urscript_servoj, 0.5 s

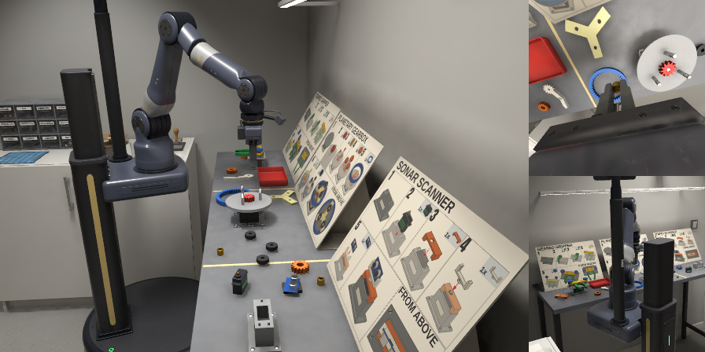R joints 57 34 80 0 67 -42, 314 -395 139, 0 2 -100, -28 -96 -1, 14. Torso joints 513. Base. Camera -73 -1557 529, 32 89 -33, 94 -35 -1
servoj([1.0034, 0.5892, 1.4019, 0.0069, 1.1637, -0.7258])
rq_move(223)
set_torso([0.513])
set_base([0.000, 0.000, 0.0000])

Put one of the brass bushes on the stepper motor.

servoj([1.1272, 0.8074, 1.0660, 0.0000, 1.2751, -0.8381])
rq_move(255)
